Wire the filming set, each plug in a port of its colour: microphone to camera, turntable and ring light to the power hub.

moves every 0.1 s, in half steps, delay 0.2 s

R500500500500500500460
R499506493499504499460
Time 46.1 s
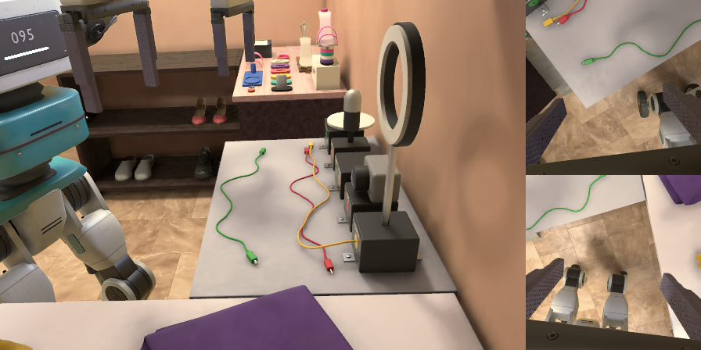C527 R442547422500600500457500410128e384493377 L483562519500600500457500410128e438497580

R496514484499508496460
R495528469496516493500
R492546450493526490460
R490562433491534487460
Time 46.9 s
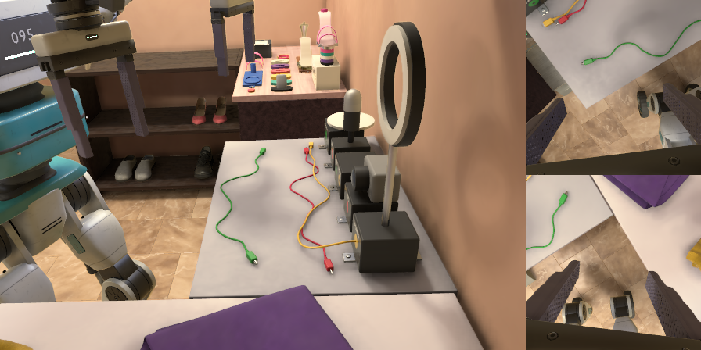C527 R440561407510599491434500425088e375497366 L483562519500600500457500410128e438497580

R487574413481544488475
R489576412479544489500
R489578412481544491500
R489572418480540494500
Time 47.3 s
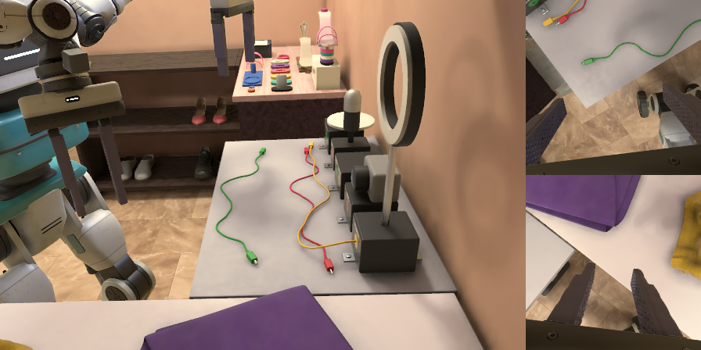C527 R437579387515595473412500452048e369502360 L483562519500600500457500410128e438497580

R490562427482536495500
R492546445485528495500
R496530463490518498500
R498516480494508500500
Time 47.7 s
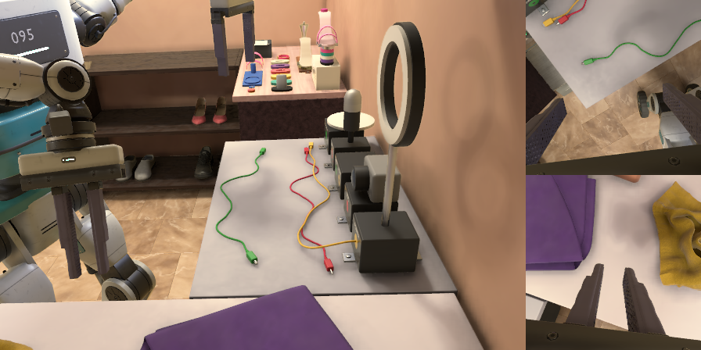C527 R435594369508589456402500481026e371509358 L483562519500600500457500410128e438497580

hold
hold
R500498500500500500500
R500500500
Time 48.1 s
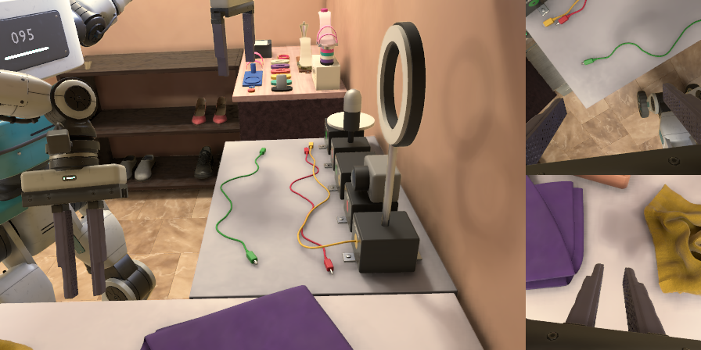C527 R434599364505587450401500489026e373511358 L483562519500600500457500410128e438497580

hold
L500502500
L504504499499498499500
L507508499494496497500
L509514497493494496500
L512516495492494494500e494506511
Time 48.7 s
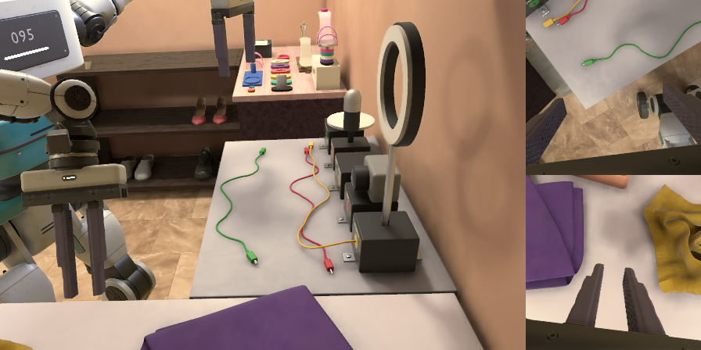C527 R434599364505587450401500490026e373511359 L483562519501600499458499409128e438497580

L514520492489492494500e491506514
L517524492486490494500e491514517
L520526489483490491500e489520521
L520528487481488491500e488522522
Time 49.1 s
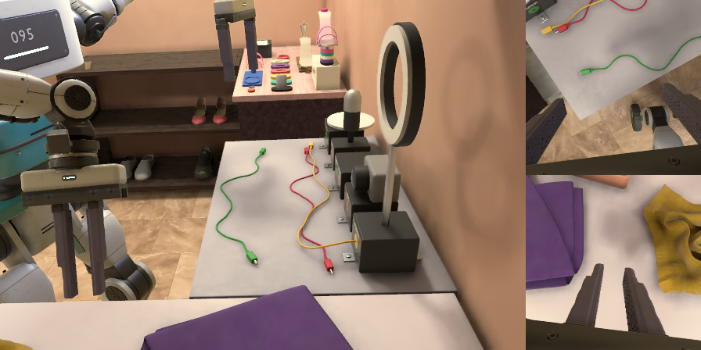C527 R434599364505587450401500489026e373511359 L486566518505599491463494407128e436499583

L520530484479486489500e486522524
L521532478476486489500e488528525
L521530472472486491500e486534526
L520530468469486490500e485538528
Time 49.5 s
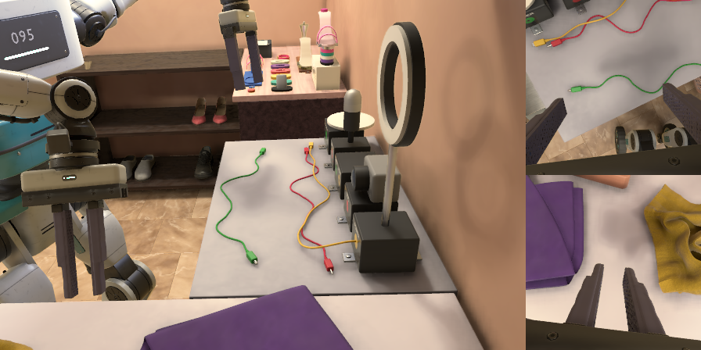C527 R434599364505587450401500489026e373511359 L490572515513597480470484406128e434504587

L516526461466486490500e485544528
L511522457465486489500e484546526
L510518452462488489500e482546525
L513510450459492486500e482548522
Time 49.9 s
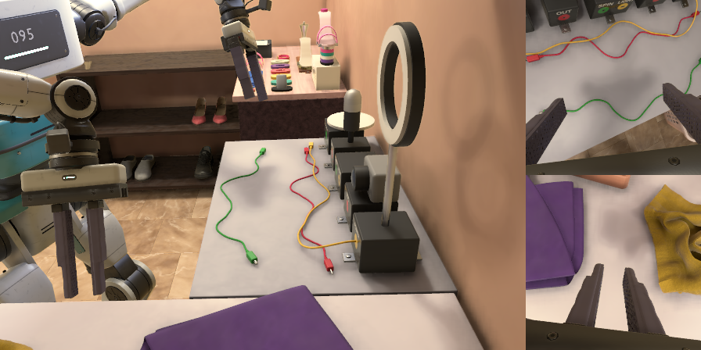C527 R434599364505587450401500489026e373511358 L494579507524587457479462410128e431512593

L520500451463496477500e482550522
L533488459469500464500e484550518
L545478472481508450500e490538510
L549472485494516440500e491528508
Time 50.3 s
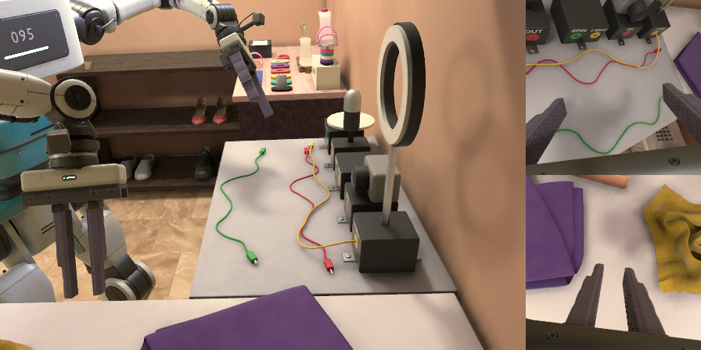C527 R434599364505587450401500489026e373511358 L497581498535570438478442421128e427522598

L543470490502520435500e493524504
L529468487507522431500e498520504
L512468481510526431500e497518500
Re500498500 L493466471511532432500e499522501
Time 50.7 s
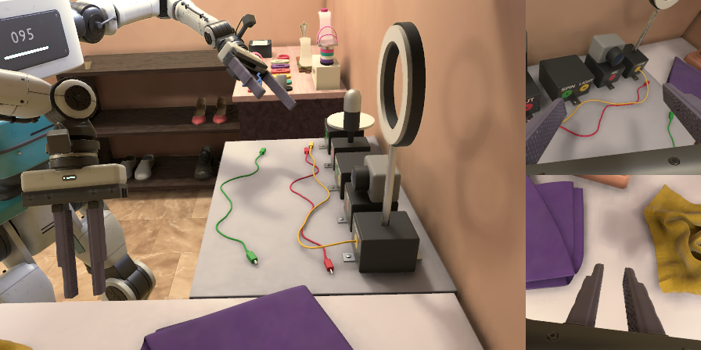C527 R434599364505587450401500489026e373511359 L507575493555543428442457431128e425529599

Re501500499 L477466464510536431500e500528500
Re499500501 L465464456505538429500e503532497
L455456446503540427500e510538493
L447446437500542424500e517544486
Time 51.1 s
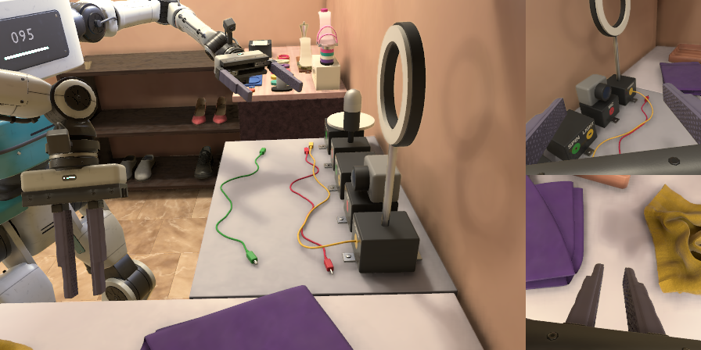C527 R434599364505587450401500489026e373511358 L504567486551519416415501448128e425533600

L437448433500544421500e523552478
L427460431501544422500e531548471
L416474431503546424500e537540466
L408490433503548424500e542532460
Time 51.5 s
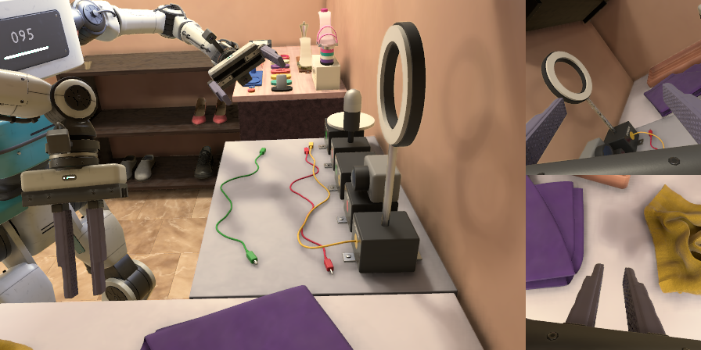C527 R434599364505587450401500489026e373511358 L492556472526496403418552476128e429543597

L403510440506550424500e545526455
L401528447510550425500e547514454
L407546456514552427500e548504449
L416560469517552427500e549496447
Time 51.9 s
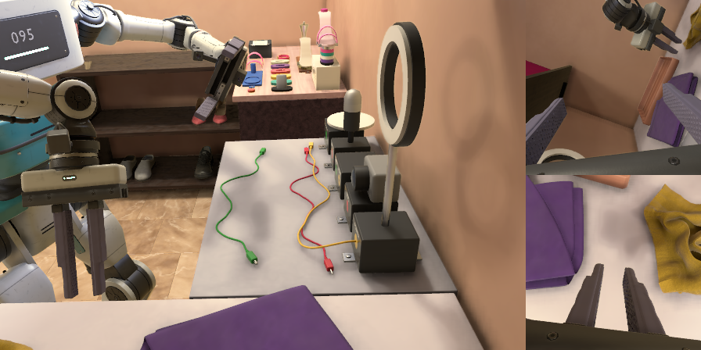C527 R434599364505587450401500489026e373511358 L471556458485496401458591503128e438551588

L431574482518552428500e549486444
L446584495521554429500e547480442
L460590507525556430500e544474442
L477592519526556432500e540466443
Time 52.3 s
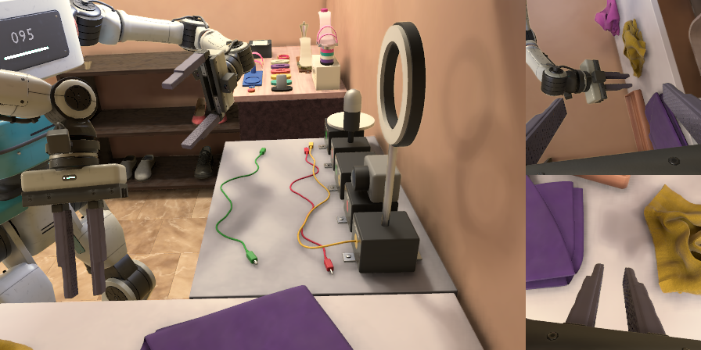C527 R434599364505587450401500489026e373511358 L454570452453526416518596520128e448550576

L496588528526556434500e537460440
L517580539529554437500e532458443
L535568549532552440500e527450444
L552554556535550443500e522446450
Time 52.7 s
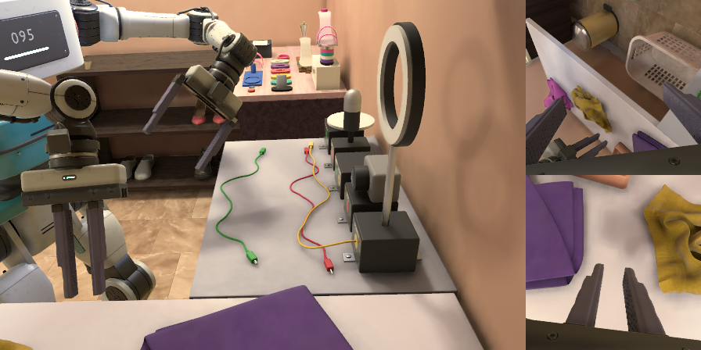C527 R434599364505587450401500489026e373511358 L450590457447567448571569517128e457543563

L564542557534548446500e519450450
L573530561536548450500e513448450
L576516564538546456500e509448454
L573504561537542460500e504450458
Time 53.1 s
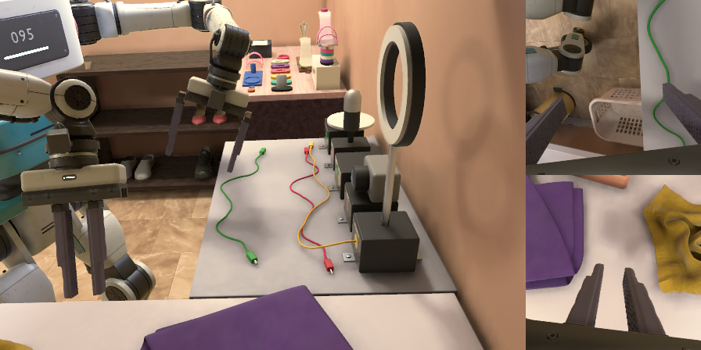C527 R434599364505587450401500489026e373511358 L462601469469594486595531496128e462532552

L569494556537538466500e501456463
L563486550534534471500e500462465
L558480544531528474500e498466469
L554478540529524478500e497468473
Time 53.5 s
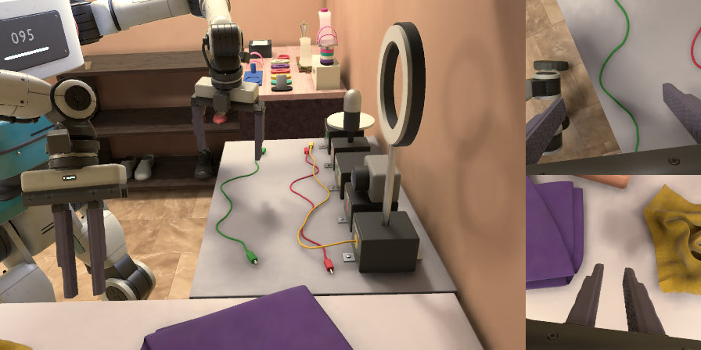C527 R434599364505587450401500489026e373511358 L477602481495599515596509474128e463522543

L545476534525520482500
L539474527522516485500
L530478521517512489500
L523482516514508492500
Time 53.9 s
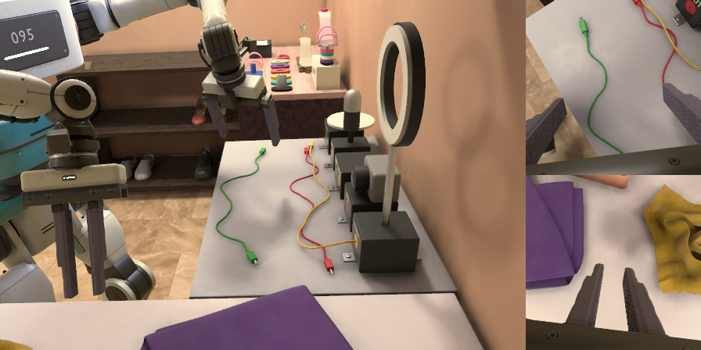C527 R434599364505587450401500489026e373511358 L490596490517592536589501455128e463515537

L517488512509506495500e497488491
L507494504504504496500e497488497
L501498501
hold
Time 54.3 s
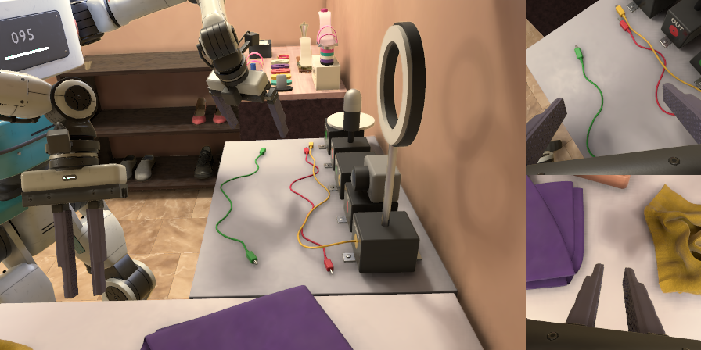C527 R434599364505587450401500489026e373511358 L494593494525587543587500450128e462512535

hold
B502500503
B508500513
B517500529
R504500502 B526501544
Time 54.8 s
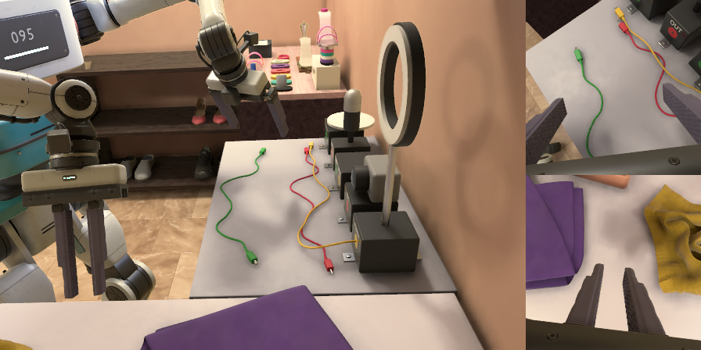C527 R434599364505587450401500489026e374511358 L494592494525586543587500450128e462512535

R506500503 L503504503 B533502556
B538502564
L500500503 B540502567
B539502565
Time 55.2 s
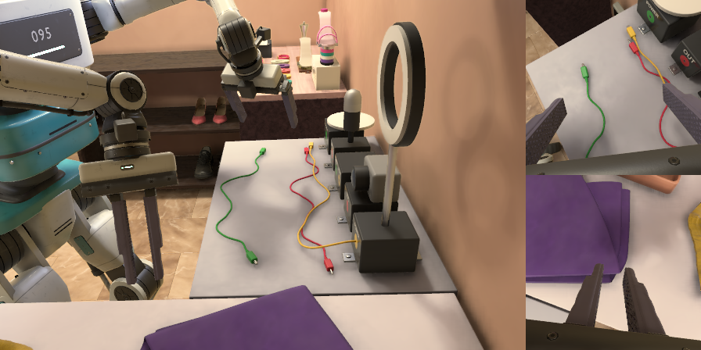C527 R458599372512587452403500477026e399511359 L502592508520586546592500461128e465512545

R500500500 B534502558
B527502547
L499498499 B518501532
R497500497 B509500516
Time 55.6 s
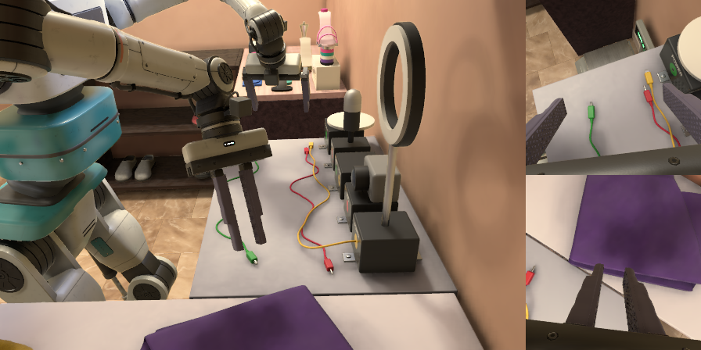C527 R491599387520587454408500460026e438511365 L509593529511587549598500478128e466511560

R496500496 L499498496
hold
hold
hold
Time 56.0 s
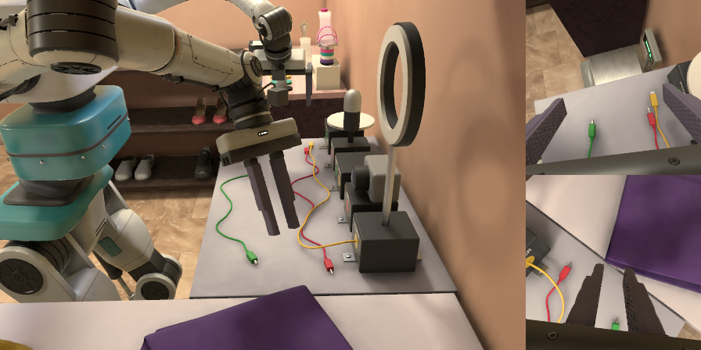C527 R505599397523587456412500453026e450511369 L511593540507587550599500486128e466512565

hold
hold
L510510499500500500460
L524524499500500500460
L542544499500500500460
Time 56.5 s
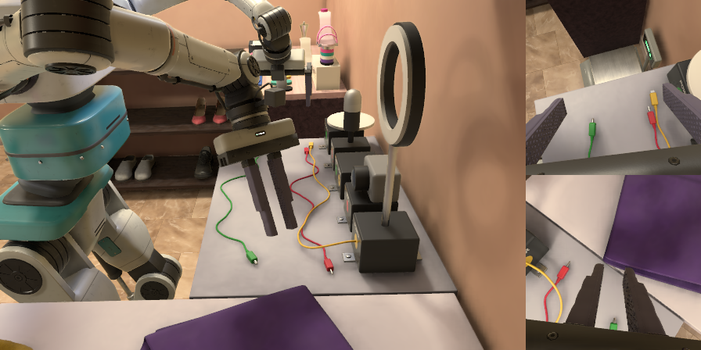C527 R504599396523587456412500453026e450511368 L511592539507586550599500486128e466512565

L560558496
L567566498500500500460
L567564498499502499460
L550548497499502499460
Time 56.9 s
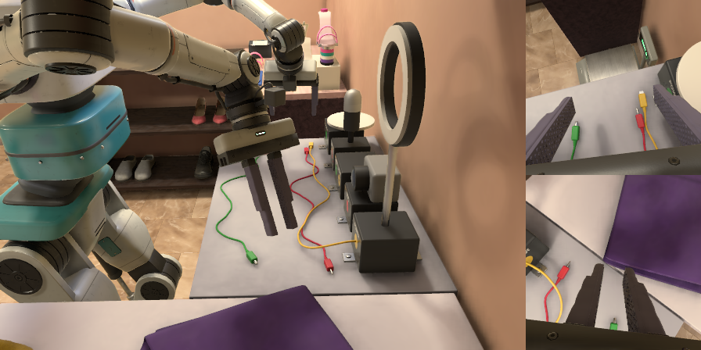C527 R504599396524587456412500453026e450511368 L518599539506586550599500486105e470518559

L531530498500502497467
L516514499
hold
L500500500500500500500
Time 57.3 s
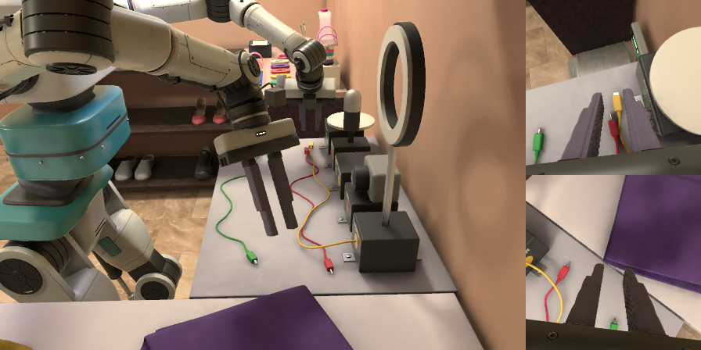C527 R504599396524587456412500453026e450511368 L530612538506587550599501486023e473526551

hold
hold
L500510500
L500522503500498500500
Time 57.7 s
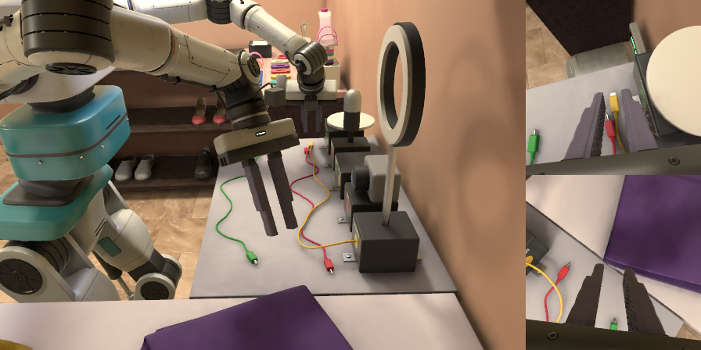C527 R504599396523587456412500453026e450511368 L531613538507586550599500486023e473527550

L497536503
L497544503500498500500
L499542501
L500532500499498499500
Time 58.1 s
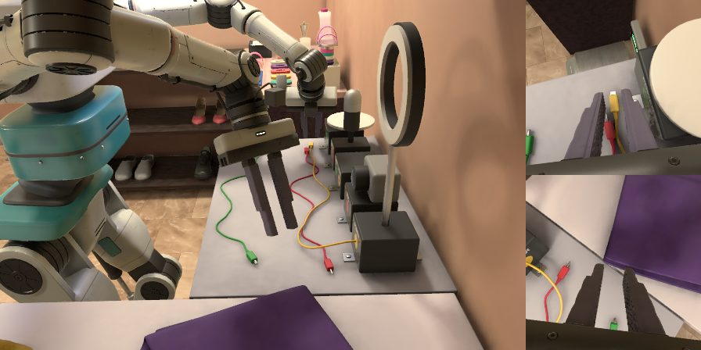C527 R504599396523587456412500453026e450511368 L531618539506586550599501487023e473530550

L500522500
L500514500
hold
hold
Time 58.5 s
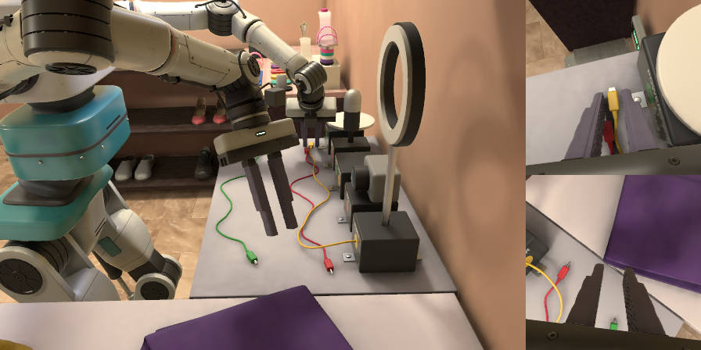C527 R504599396524587456412500453026e450511368 L531624539506587550599500488023e474534549

hold
L500508500500500503477
hold
hold
L499506501
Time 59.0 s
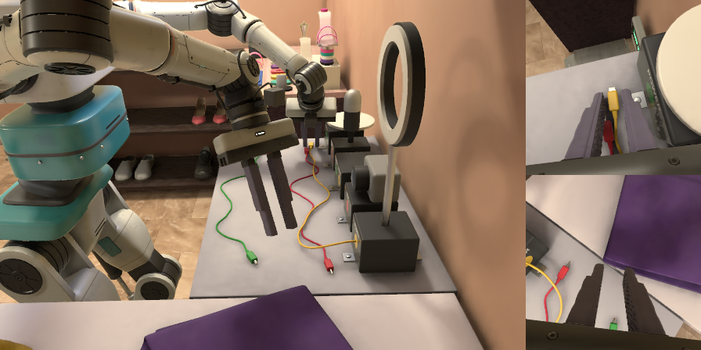C527 R504599396524587456412500453026e450511368 L531624539506586550599500488023e474534548

hold
hold
L499498499500502500500
L499490493500506500500
L499472479500512500500
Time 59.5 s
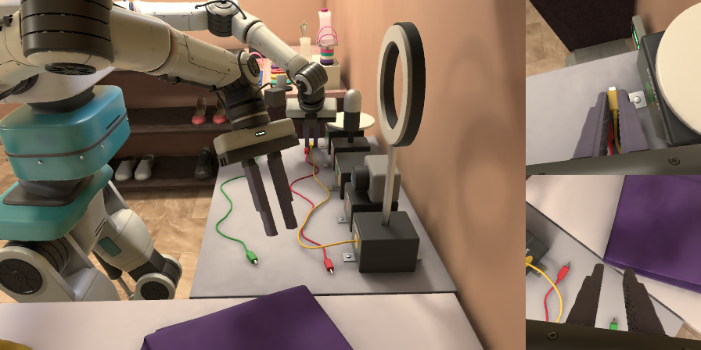C527 R504599396524587456412500453026e450511368 L531625539506586550599500488012e474535548

L497460459500520500500
L495458436500534500500
L492464415500546500500
L488474396500556500500
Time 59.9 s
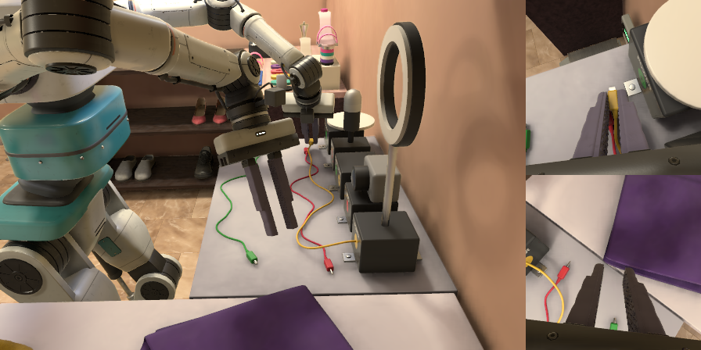C527 R504599396523587456412500453026e450511368 L530618532512586549597500476012e474530548

L486484385499562501500
L486492382499564501500e501476469
L487494384500566500500
L486494385500568500500
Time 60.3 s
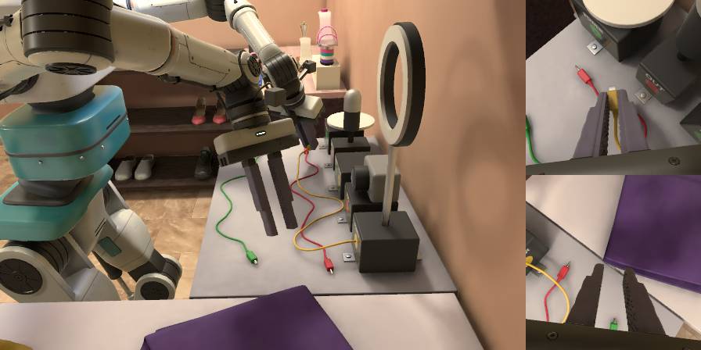C527 R504599396523587456412500453026e450511368 L528613509532587539577500436012e474524544

L488494385499568501500
L495500395499564501500
L503506412499558499500
L511512438499550499500
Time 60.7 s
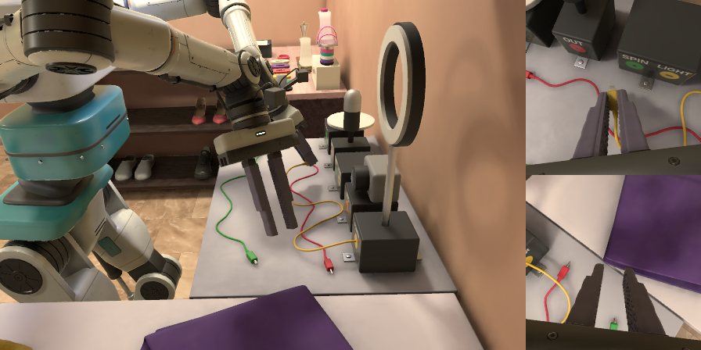C527 R504599396523587456412500453026e450511368 L525612483546587518536500407012e474521537

L517516462500540500500
L519516482499524501500
L514514495499512501500
L507508502500506500500
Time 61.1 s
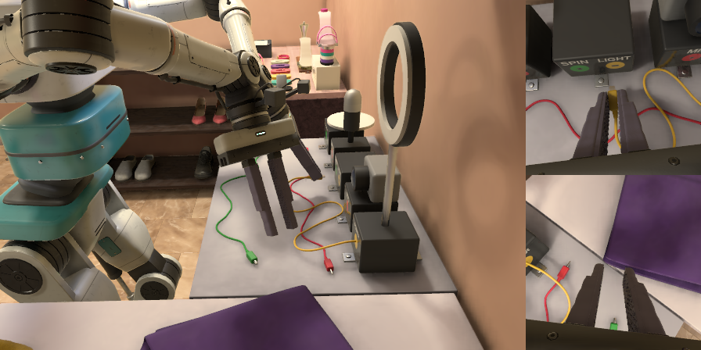C527 R504599396523587456412500453026e450511368 L528615471550587501502501400012e475523535

hold
hold
hold
L510500499
L520500495
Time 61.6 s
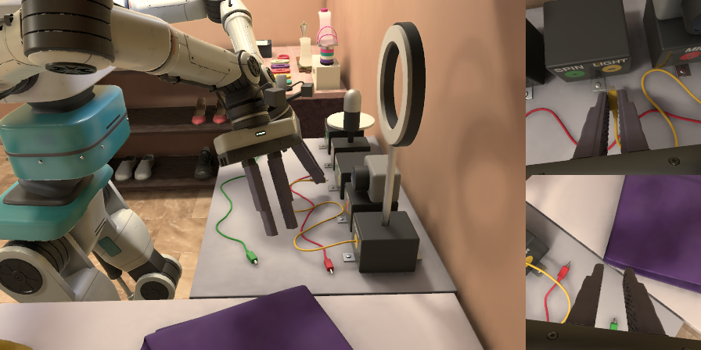C527 R504599396523587456412500453026e450511368 L529616471550587499498500400012e475524536

L523500495
L521498497
L520498498
L518500499499500499500
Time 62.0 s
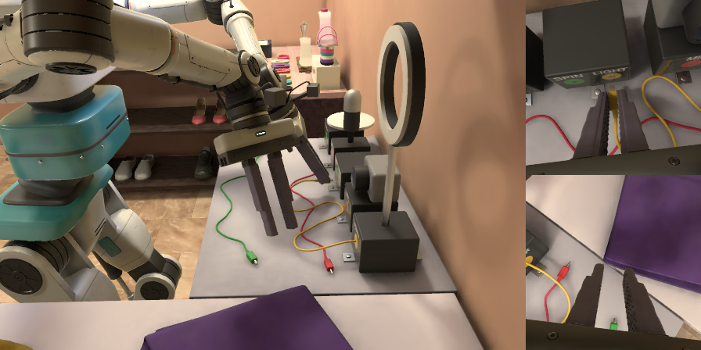C527 R504599396523587456412500453026e450511368 L532616471550587499498500400012e475525534

L516500499
L517498501499500496500
L524498502500500494500
L528496501500500492500
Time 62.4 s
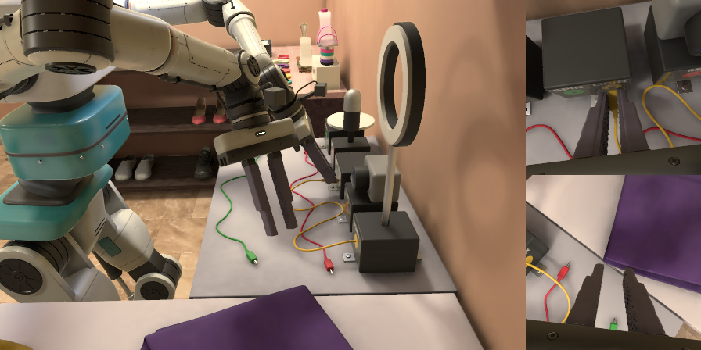C527 R504599396524587456412500453026e450511368 L535616470549587499498500400012e475526534

L531496501
L530494502
L531494501
hold
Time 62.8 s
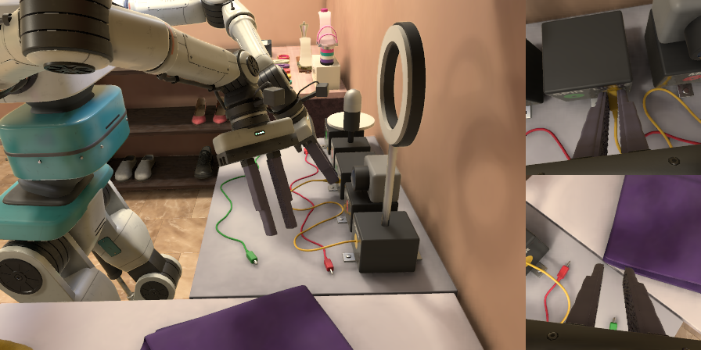C527 R504599396524587456412500453026e450511368 L537616470550587499498500400012e475527533

L531494501499500490500
hold
hold
L534494501
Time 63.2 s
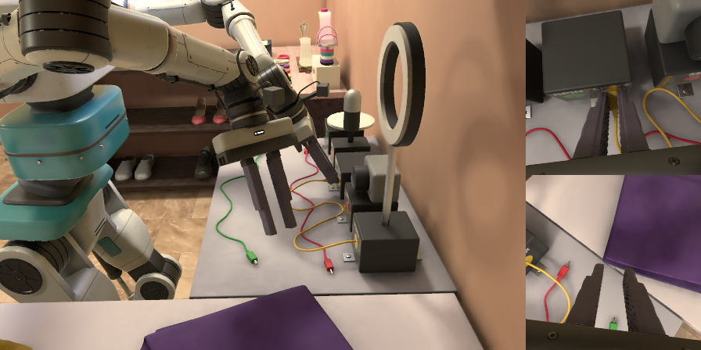C527 R503598396524587456412500453026e450511368 L537616470550587499498500400012e475527533

L540494501498500489500
hold
L537494501499500490500
L525496501500500494500
L511498500499500499500
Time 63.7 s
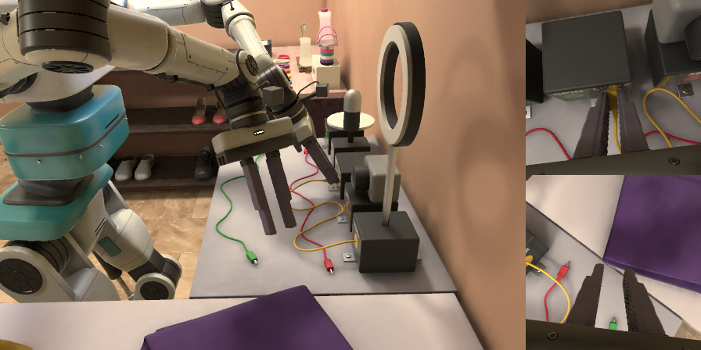C527 R503598396524587456412500453026e450511368 L537616470550587499498500400012e475527533

L503500500499500499500
L497500500
hold
hold
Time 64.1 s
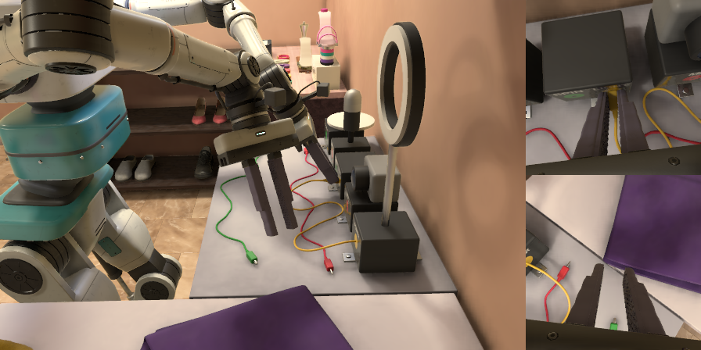C527 R504599396523587456412500453026e450511368 L537616470550587499498500400012e475526533

hold
hold
L496500501500500500514
hold
hold
